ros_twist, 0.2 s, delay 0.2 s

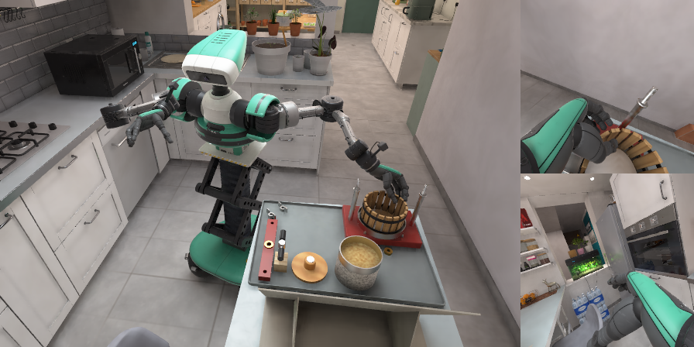R 468 16 315, 59 68 -43, 81 -49 32, 96, tips 15 -12 123, 21 106 124, 4 106 125, -13 107 122, -28 104 102. L 140 776 115, 56 53 -64, 76 -64 14, 24, tips 16 -27 124, 21 -66 126, 5 -66 125, -12 -64 121, -28 -66 110. Base. Camera 1086 733 826, -71 -37 -59, -46 89 0

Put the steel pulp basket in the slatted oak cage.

right_twist: {linear: {x: 0.000, y: 0.000, z: 0.000}, angular: {x: 0.00, y: 0.00, z: 0.00}}
right_gripper: {position: 0.096}
right_thumb: {thumb_x: 0.000, thumb_y: 0.000, thumb_z: 0.000}
right_index: {index_x: 0.000, index_y: 0.000, index_z: 0.000}
right_middle: {middle_x: 0.000, middle_y: 0.000, middle_z: 0.000}
right_ring: {ring_x: 0.000, ring_y: 0.000, ring_z: 0.000}
right_little: {little_x: 0.000, little_y: 0.000, little_z: 0.000}
left_twist: {linear: {x: 0.001, y: 0.001, z: 0.060}, angular: {x: 0.00, y: 0.00, z: 0.00}}
left_gripper: {position: 0.031}
left_thumb: {thumb_x: 0.000, thumb_y: 0.000, thumb_z: 0.000}
left_index: {index_x: 0.000, index_y: 0.000, index_z: 0.000}
left_middle: {middle_x: -0.005, middle_y: 0.001, middle_z: 0.000}
left_ring: {ring_x: 0.000, ring_y: 0.000, ring_z: 0.000}
left_little: {little_x: 0.000, little_y: 0.000, little_z: 0.000}
cmd_vel: {linear: {x: 0.000, y: 0.000}, angular: {z: 0.00}}
